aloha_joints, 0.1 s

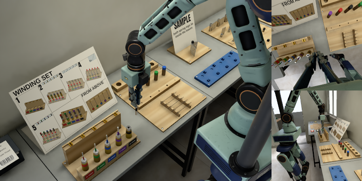R joints -13 24 25 119 -17 39 39, 373 232 201, 1 0 -100, 17 -99 0, 7. Torso joints 428. Base. Camera -303 677 1049, 60 -39 -70, -54 -84 1
[-0.220, 0.427, 0.442, 2.081, -0.293, 0.688, 0.683, 0.05, 0.428, 0.000, 0.000, 0.000]

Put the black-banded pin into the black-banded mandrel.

[-0.320, 0.436, 0.451, 2.053, -0.289, 0.710, 0.782, 0.00, 0.428, 0.000, 0.000, 0.000]
